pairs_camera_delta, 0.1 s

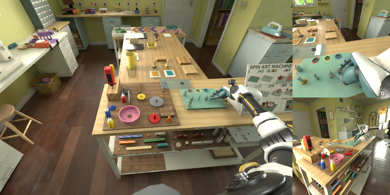R 439 -7 833, -54 40 74, 43 -62 65, 4, tips 14 34 124, 16 60 125, 6 45 66, -10 42 60, -22 40 54. Base. Head -23 42. Camera 617, 0 -73 -69

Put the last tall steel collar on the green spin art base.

position x=-1 y=+4 z=+4 rotation rx=-3.0 ry=+4.7 rz=-5.1 grip=-4 thumb thumb_x=+1 thumb_y=+5 thumb_z=-1 index index_x=+1 index_y=-5 index_z=-1 middle middle_x=+0 middle_y=+0 middle_z=+0 ring ring_x=+0 ring_y=+0 ring_z=+0 little little_x=+0 little_y=+0 little_z=+0
